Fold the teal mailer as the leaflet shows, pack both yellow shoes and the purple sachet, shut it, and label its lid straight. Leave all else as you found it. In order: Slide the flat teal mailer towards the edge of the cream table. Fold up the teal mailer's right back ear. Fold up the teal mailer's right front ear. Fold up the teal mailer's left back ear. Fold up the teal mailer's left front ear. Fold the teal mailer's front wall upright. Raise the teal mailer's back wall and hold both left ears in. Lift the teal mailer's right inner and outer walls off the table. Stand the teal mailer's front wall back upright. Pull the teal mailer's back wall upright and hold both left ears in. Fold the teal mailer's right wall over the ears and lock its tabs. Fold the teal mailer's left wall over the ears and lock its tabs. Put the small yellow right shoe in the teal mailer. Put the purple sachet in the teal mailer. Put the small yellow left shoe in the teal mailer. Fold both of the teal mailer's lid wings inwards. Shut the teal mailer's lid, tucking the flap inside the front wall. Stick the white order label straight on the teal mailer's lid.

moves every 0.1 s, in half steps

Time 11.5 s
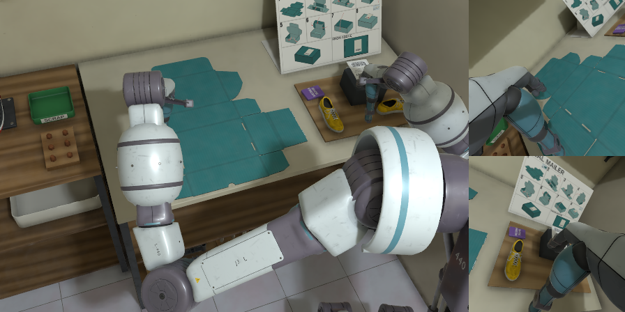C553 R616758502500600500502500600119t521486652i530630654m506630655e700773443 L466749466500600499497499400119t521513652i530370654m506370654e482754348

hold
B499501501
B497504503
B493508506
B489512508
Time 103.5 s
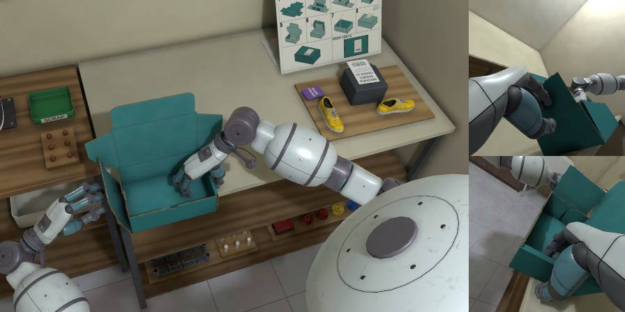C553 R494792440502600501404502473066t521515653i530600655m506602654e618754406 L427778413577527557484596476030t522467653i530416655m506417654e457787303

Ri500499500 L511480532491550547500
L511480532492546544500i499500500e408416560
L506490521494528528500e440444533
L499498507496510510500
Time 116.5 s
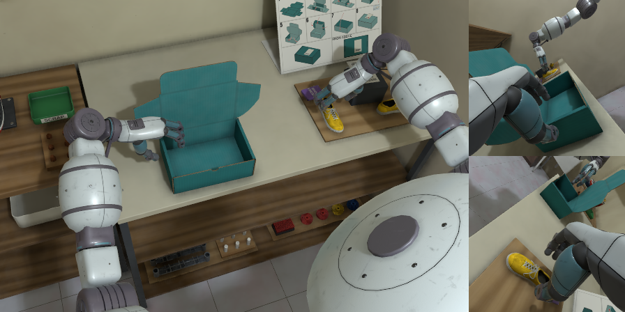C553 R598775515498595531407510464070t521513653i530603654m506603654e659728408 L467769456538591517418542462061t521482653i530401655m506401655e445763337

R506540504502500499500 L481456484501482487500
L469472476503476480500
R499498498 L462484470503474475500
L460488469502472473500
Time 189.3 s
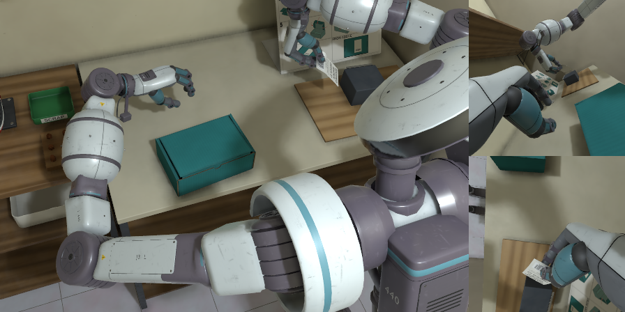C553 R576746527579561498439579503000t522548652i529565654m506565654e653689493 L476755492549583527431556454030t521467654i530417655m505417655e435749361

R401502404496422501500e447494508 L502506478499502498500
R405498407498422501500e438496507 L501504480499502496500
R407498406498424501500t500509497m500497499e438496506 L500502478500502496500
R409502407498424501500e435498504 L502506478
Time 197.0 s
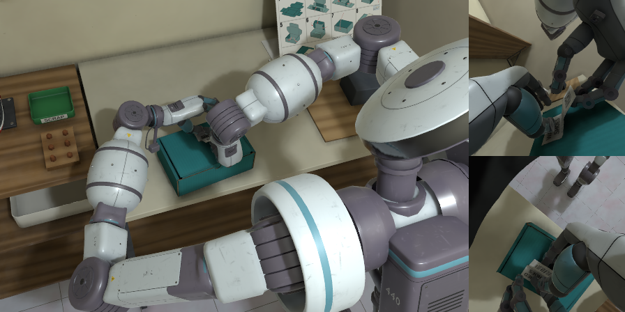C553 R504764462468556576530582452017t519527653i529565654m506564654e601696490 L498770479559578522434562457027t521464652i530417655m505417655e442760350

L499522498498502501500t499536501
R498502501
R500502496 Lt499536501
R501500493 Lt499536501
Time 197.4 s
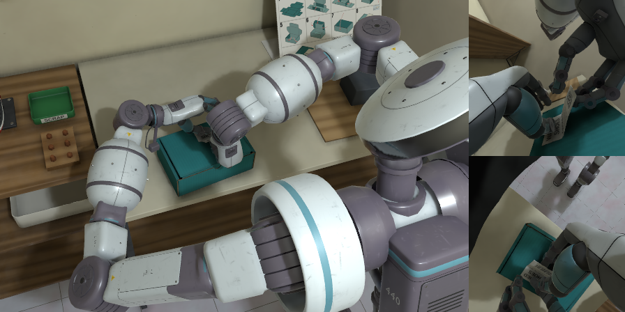C553 R505764461468556576530582452018t519527653i529566654m506565654e601696490 L499770479559578522434562458028t521465652i530417655m505417655e442760351

R501498493
R501498493
R503498490m500499499
R503498490 Lt499537501
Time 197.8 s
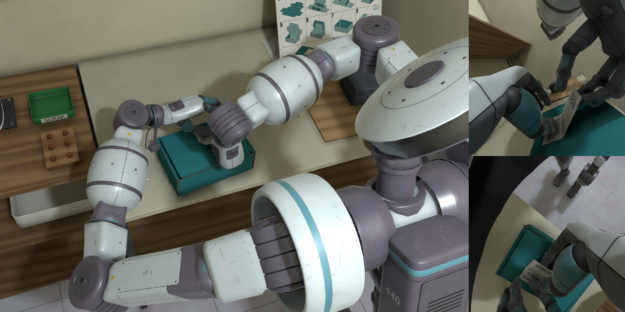C553 R505764460468556576530582452019t519528653i529567655m506566655e600696490 L499770479559578521434562458028t522465652i530417655m505417655e442760351

R503498490
R501498491 L497524499500500500500
R501500491
R501500493 Lt495535501
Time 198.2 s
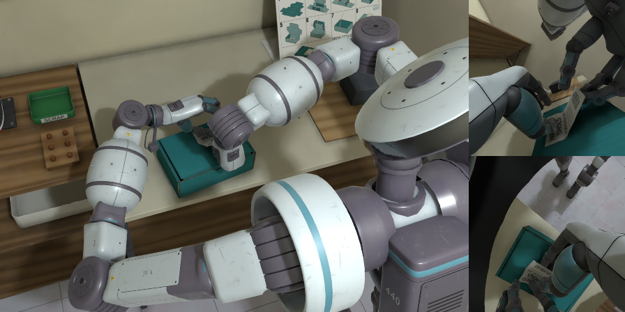C553 R506764458468556576530582452019t519528653i529567655m506566655e600696490 L498770479559578521434562457030t525467652i530417655m505417655e441760351

hold
R499498498 Lt493534501
Lt493534501
Lt492533501
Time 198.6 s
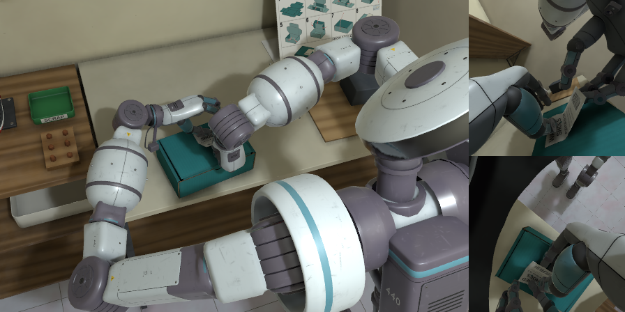C553 R506763458468556576530582452018t519528653i529567654m506566655e600696490 L498769479559578521434562457030t524467653i530417655m505417655e441760351

hold
Lt491533501
Lt491533500
hold
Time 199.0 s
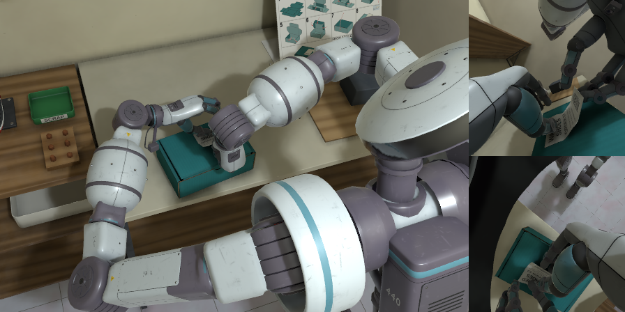C553 R506763457468556576530582452017t519528653i529566654m506565654e600696490 L498769479559578521434562457030t523467653i530417655m505417655e441759351

Rt500499500 Lt491532500
R499502498 L499526503t490532500
R504500488498498501500t500498500
R508498477498496501500
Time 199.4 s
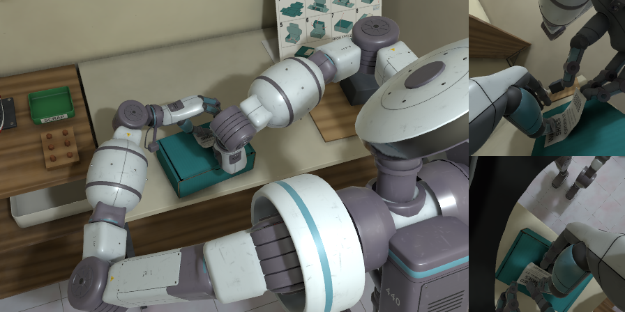C553 R507763455467557575530582452019t519526653i529566654m506564654e600696490 L498769479559578521434562457030t523467653i530417655m505417655e441759350

R513498469 Lt490531500
R517506461497498499500 Lt490531500
R523518456493500499500 Lt489530500
R528534452487500499500
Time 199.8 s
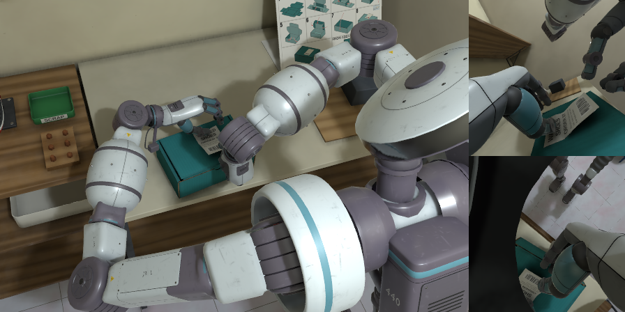C553 R512765445466559573531580449019t519526653i529566654m506564654e599699490 L498770479559578521434562457029t522466653i530417655m505417655e441759350

R532550455481500501500
R527564465483498500500
R514574486488498498500e520542496
R500572504493500499500e513534495
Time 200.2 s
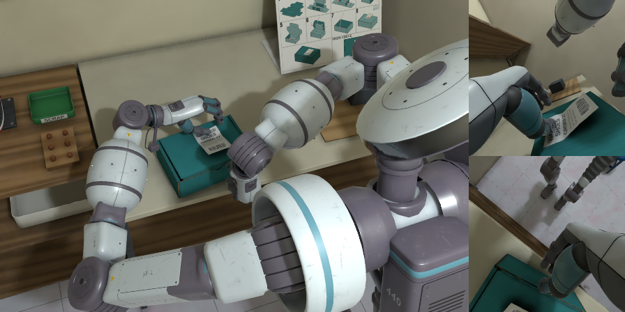C553 R517779439465566567531575442019t519526653i529566654m506564654e604708489 L499769479559578521434561457030t522467653i530417655m505417655e441759350

R489558522 Lt490529500
R488538524498500501500 L501524497
R493516514 L506520487500498500500
Rt501503501 L510518477t492529501
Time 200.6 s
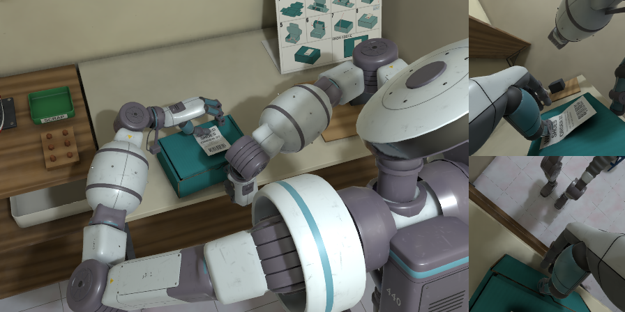C553 R515785441465566566531575441020t519525653i529566654m506564654e605712488 L499769477558578522434561457030t515467651i530417655m505417655e441759349

Rt502505501 L510516472500498500500t497529502
Rt503504501 L513516467t503529503
Rt503498501 L515516462t506528503e504508462
Rt502491501 L519520460t510526503e506508461
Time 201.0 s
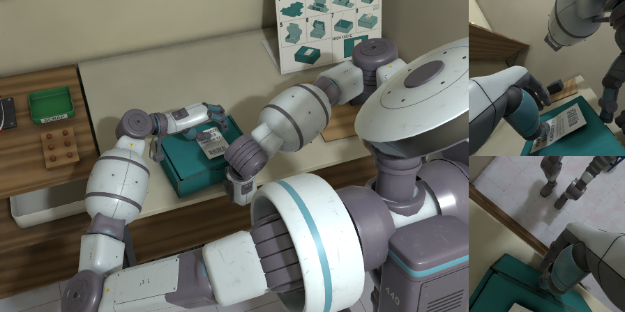C553 R515785442465567566531575441013t521532654i529566654m506564654e605712488 L502769471557578524434561457032t507469651i530417655m505417655e440759342

Rt501489501 L523520461t513525503
L525520460t515524504
Rt500489501 L526522457t518523504
R498500505 L524522463496500495500t521523504
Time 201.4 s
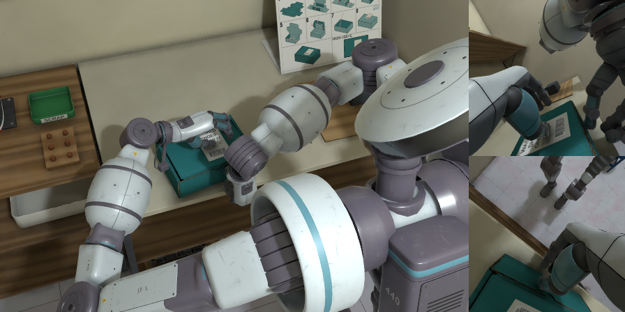C553 R515785441465567566531574441015t521530654i529566654m506564654e605712488 L505768464557579524433561457031t508468652i530417655m505417655e439757335

Rt500489500 L519522471t523523503
L512522482t524522503
Rt500489500 Lt522522502
hold
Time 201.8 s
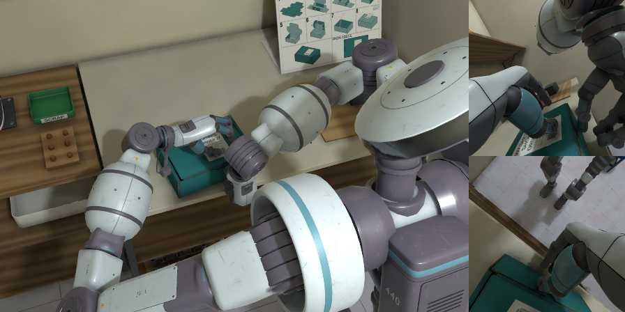C553 R515786441465567566531574441016t521529653i529566654m506564654e606712488 L507768460557578524434561457031t526468653i530417655m505417655e439757331

Rt501491500
Rt501492501 L507520497
R506494493t500510501i501513501m500515501 L505500496t506527501i500495500m500495500
R519488471t500508501i501517500m500515500 L500468494t504532500i500492500m500491500
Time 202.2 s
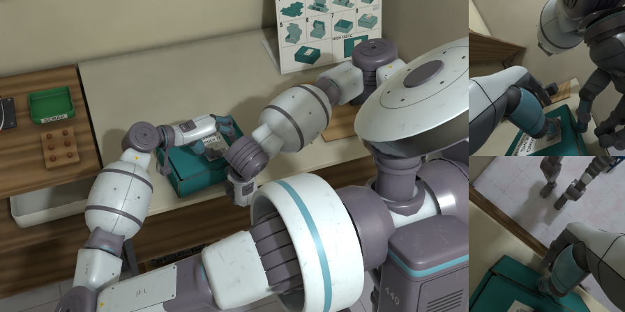C553 R516785440465567566531574441021t521531653i530572655m506572654e606712488 L507767460558578522434561456042t534476654i530414655m505414655e438756331

R532476461497504499500t500504500i501518500m500515500 L477446485500498500500t502534498i500489500m500489500
R541462473495508498500t500493500i500514500m500514500 L447446474501496504500t495525497i500489500m500489500e475460465
R548448496492512497500t500488500i500512500m500514500 L420458461502496506500t489497500i500489500m500489500e475454448
R552438518490516496500t500487500i500511500m500514500 L405472452502496506500t488489501i500489500m500489500e475448437
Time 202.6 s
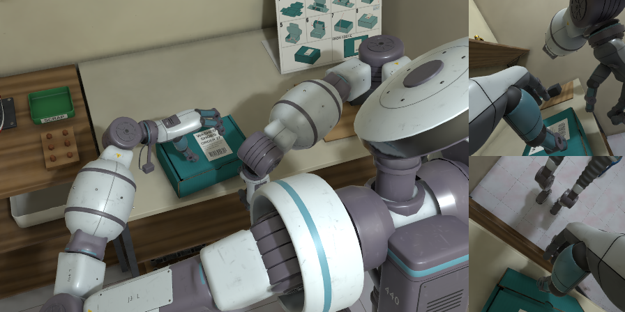C553 R526776436471570565528571436044t521526653i530591654m506590654e609710490 L494756454555580525433560455080t527500653i530400655m505400655e433748325

R556434532488520496500t500488500i500511500m500512500 L398478448500496506500t492486501e475442432
R557432535488520496500t500491500m500508500 L394480450501496508500e479440435
R559432535487520494500 L393480448501496508500e483440440
R557430535487520494500 L393480448501496508500e488444442
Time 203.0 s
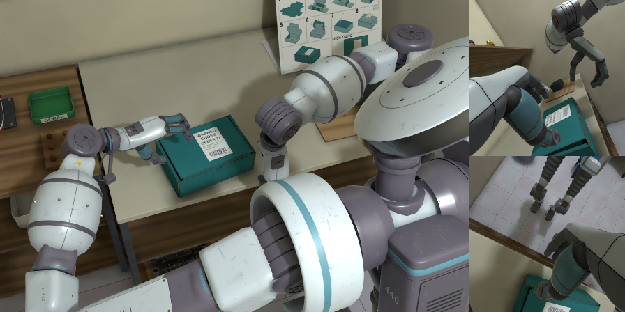C553 R539761443482577561520564426064t521516653i530600654m506600654e625703493 L471752443549582528432557454076t522491653i530394655m505394655e428735310

R556430533487522494500i500501500 L393480448499496509500e493450449
R557430535489522494500 L393480448500496511500e497458454
R543446528491516495500 L415484459
R520476513 L460494480
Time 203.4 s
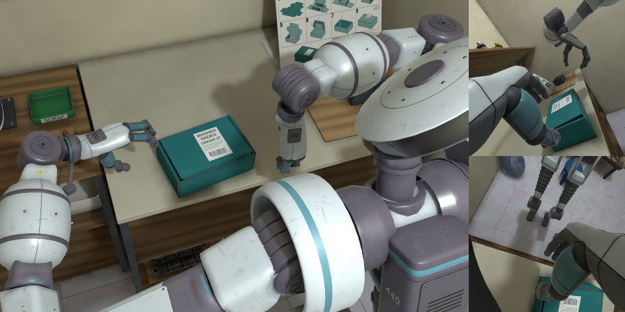C553 R550748448491582557512557419065t521515653i530600654m506600654e641695494 L451747433544584530430554453076t522491653i530394655m505394655e428727300

R504496505
hold
hold
hold
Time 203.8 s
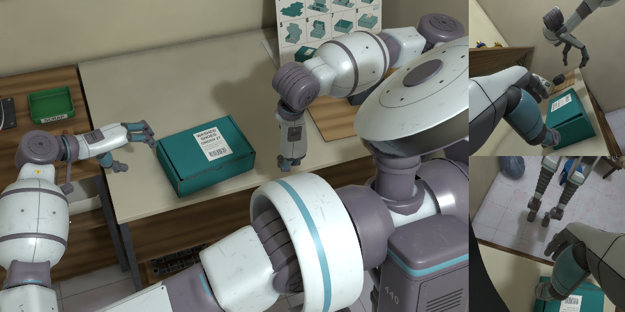C553 R549749449492582557512557419065t521515653i530601654m506600654e641695494 L451748433544585530430553452076t522491653i530394655m505394655e428727300

hold
R504500499
hold
R500500500
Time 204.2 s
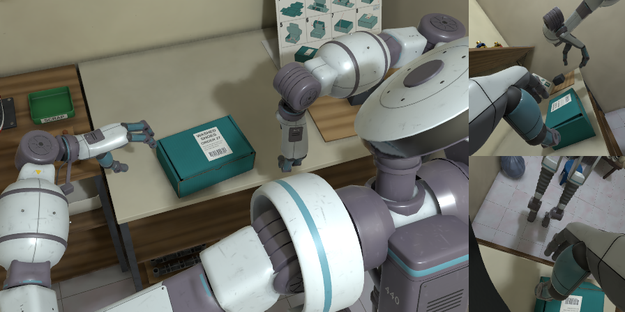C553 R550748449492582557512558419065t521515653i530601654m506600654e641694494 L451748433544585530430553452076t522491653i530394655m505394655e428727300

hold
hold
hold
hold
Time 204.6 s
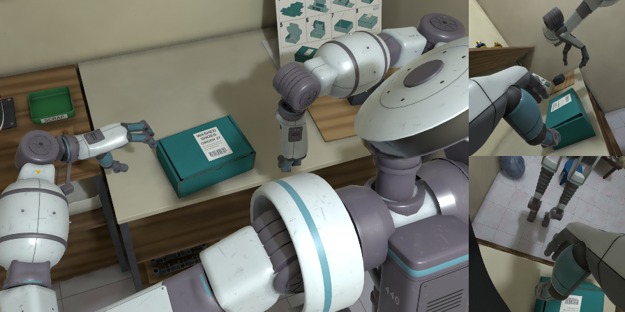C553 R550748449492582557512558419065t521515653i530601654m506600654e641694494 L451748433544585530430553452076t522491653i530394655m505394655e428727300

hold
hold
hold
hold
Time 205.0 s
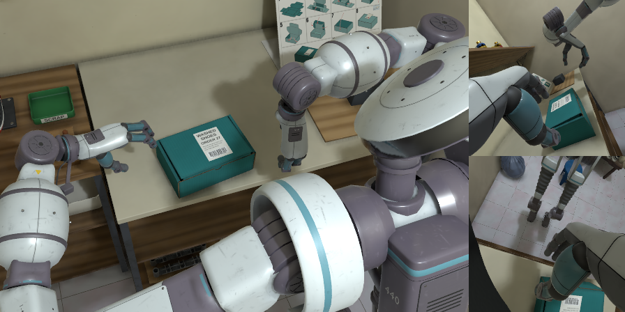C553 R550748449492582557512558419065t521515653i530601654m506600654e641694494 L451748433544585530430553452076t522491653i530394655m505394655e428727300

done
